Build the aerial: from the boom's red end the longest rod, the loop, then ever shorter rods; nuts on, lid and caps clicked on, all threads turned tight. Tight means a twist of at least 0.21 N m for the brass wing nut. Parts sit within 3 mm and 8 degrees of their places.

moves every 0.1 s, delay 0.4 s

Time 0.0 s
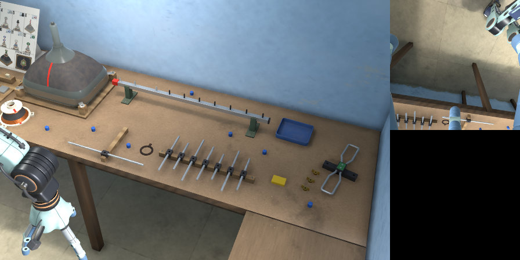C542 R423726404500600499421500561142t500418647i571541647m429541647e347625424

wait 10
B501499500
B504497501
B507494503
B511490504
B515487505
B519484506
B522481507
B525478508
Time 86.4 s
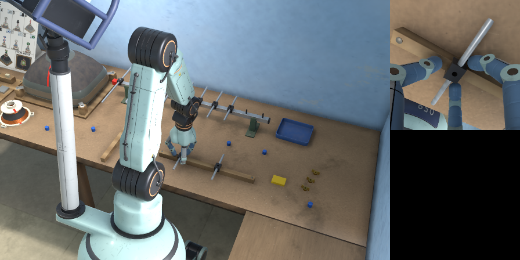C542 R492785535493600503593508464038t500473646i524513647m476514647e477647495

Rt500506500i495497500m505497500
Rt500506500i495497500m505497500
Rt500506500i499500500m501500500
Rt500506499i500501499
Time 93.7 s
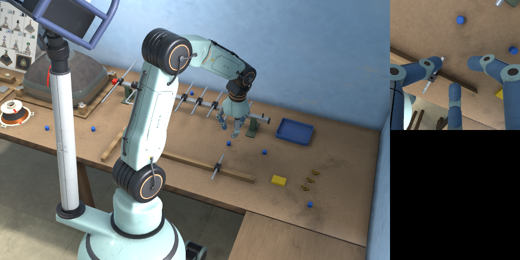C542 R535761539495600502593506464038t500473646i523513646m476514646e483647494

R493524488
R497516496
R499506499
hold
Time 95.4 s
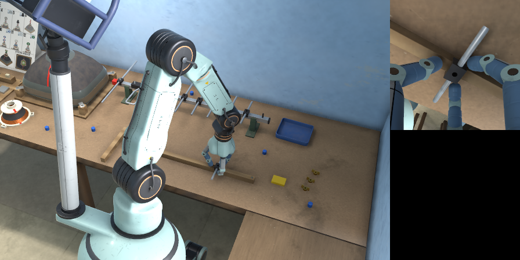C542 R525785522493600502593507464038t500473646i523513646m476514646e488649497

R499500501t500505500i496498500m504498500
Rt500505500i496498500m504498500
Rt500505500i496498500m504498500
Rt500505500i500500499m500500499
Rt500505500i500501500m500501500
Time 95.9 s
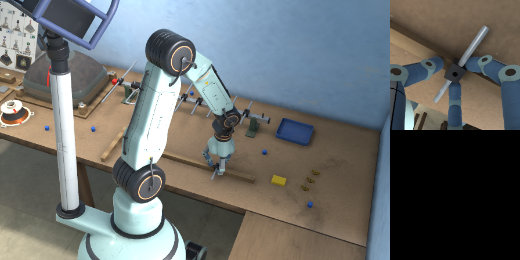C542 R525785522493600502593507464032t500476647i520512646m479512647e488649497

Rt500505500
R501494499t500506500
R503484499t500502499i498498499m502498499
R505470501t500503498i493495497m507495497
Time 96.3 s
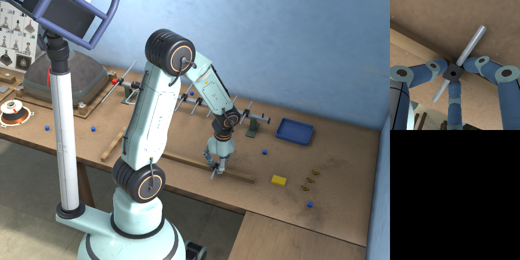C542 R525785522493600502593507464026t500481647i519510647m481511647e488649497

R507459504t500506496i489492494m511492494
R515457514t500509496i488493494m512493494
R525460526
R532472537m511495495
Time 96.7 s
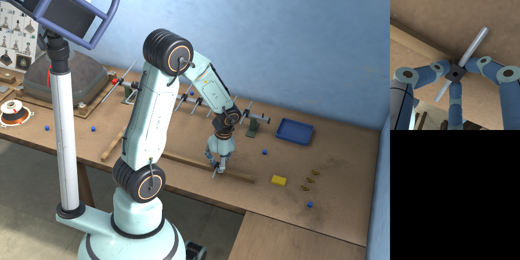C542 R526782522493600502593507464025t500484647i519512647m480512647e486648495

R536485544t500508496
R538494547
R538499547
R538501547501500500500
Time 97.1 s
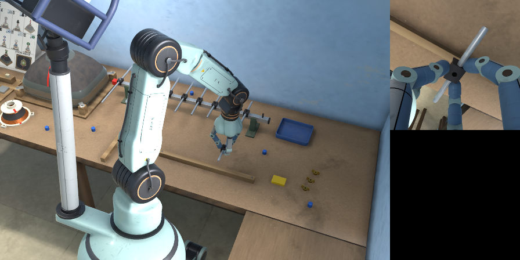C542 R532764528494600502593507464022t500484646i518510646m481510646e480645490

R538501548
R538503547
R537505546
R529510537
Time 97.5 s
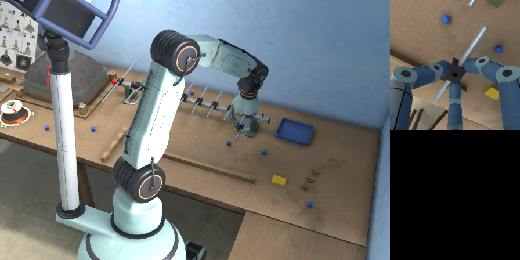C542 R551759551493600502593507464022t500485646i518510646m482511646e497656505

R519514524
R510511512
R504505504
hold
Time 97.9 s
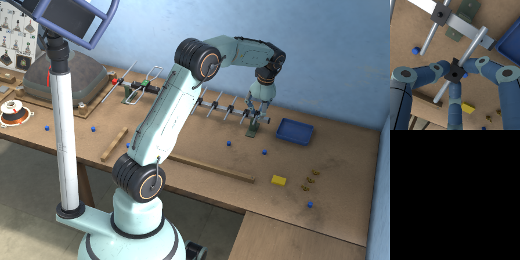C542 R567761571493600502593507464022t500485646i518510646m482511646e510671517

Ri489495495
hold
R500501501500501499500
R499502501
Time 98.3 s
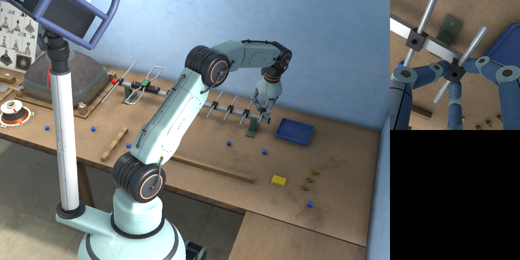C542 R571765576493600502593507464022t500485646i518510646m482511646e513675519

R499503501501501499500
R500505500
R500506500
R500506500
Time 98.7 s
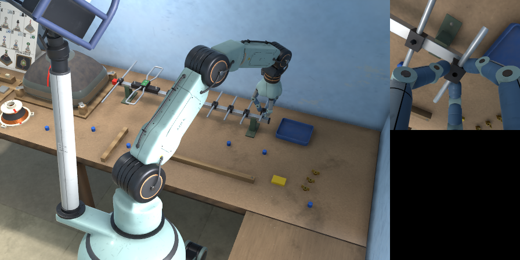C542 R571765576494600502593506463022t500485646i518511646m481511646e512675519

R500506500
R500505500
R500505500
R500505500
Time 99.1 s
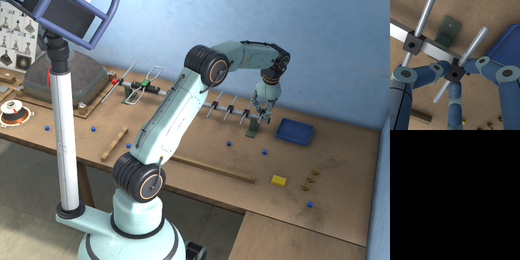C542 R570767576495600503592506462022t500485646i518511646m481511646e512675519

R500506500
R500506500
R500504500
hold
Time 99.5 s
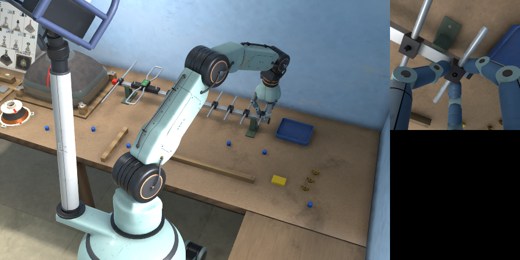C542 R570769576495600503592506462022t500485646i518511646m481511646e513676520

hold
Rt500504499i493497498m507497498
Rt500501500i499500500m501500500
Rt500498500i502501500m498501500
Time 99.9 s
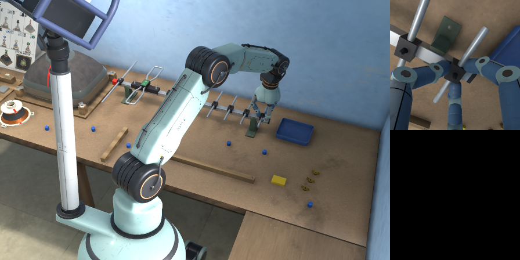C542 R570771576495600503592506462022t500485646i518511646m481511646e513676520

Rt500496500i503502500m497502500
Rt500489500i506503500m494503500
Rt500487500i507503500m493504500
Rt500487500i503501500m497501500
Rt500491500m500499500
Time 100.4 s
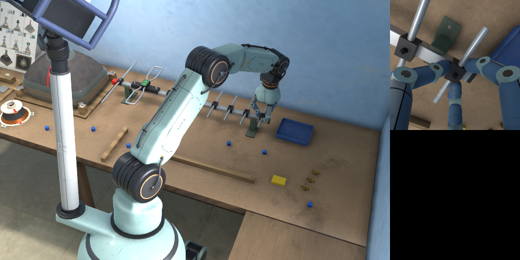C542 R570771576495600503592506462025t500484646i519512647m480512647e513676520

Rt500499501
R500499500t500503501
R500496500m501500500
R501490500t500503500
